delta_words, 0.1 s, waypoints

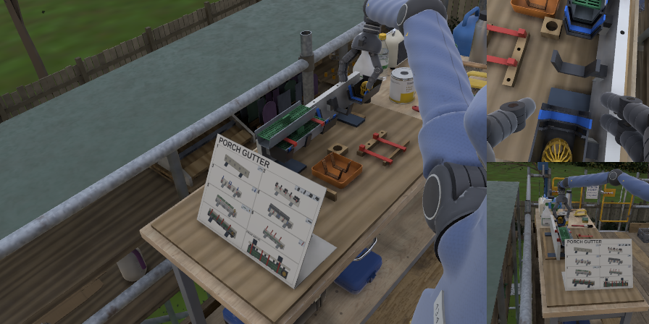R 331 860 1560, -31 90 -32, -79 -6 61, 83, tips 0 -53 177, 15 51 178, -15 54 179. Base. Camera 1050, -8 61 79, 99 13 0

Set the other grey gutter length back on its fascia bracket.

R left 40 up 40 near 40 tipaway 3 cw 1 tipright 3 close 2t500500500i500500500m500498500 B500500499
